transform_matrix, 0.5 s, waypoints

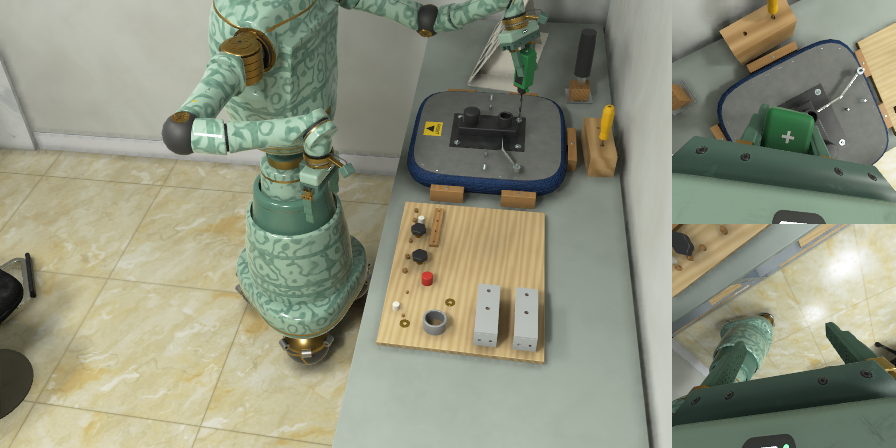R 358 -407 202, -1 0 -100, 0 -100 0, 110. L 640 290 239, 38 -17 -91, -42 -91 0, 42. Base. Camera 1085 -1614 1367, -38 65 -66, 89 45 -6
right matrix: 1.000 0.003 -0.006 0.358 0.003 -1.000 0.001 -0.407 -0.006 -0.001 -1.000 0.202; gripper: 0.110
left matrix: 0.827 -0.415 0.380 0.640 -0.379 -0.910 -0.169 0.290 0.416 -0.004 -0.910 0.239; gripper: 0.042
base: 0.000 0.000 0.000

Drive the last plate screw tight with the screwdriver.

right matrix: 1.000 0.003 -0.007 0.358 0.003 -1.000 0.001 -0.407 -0.007 -0.001 -1.000 0.202
left matrix: 0.830 -0.415 0.373 0.640 -0.380 -0.910 -0.169 0.290 0.410 -0.001 -0.912 0.233; gripper: 0.001
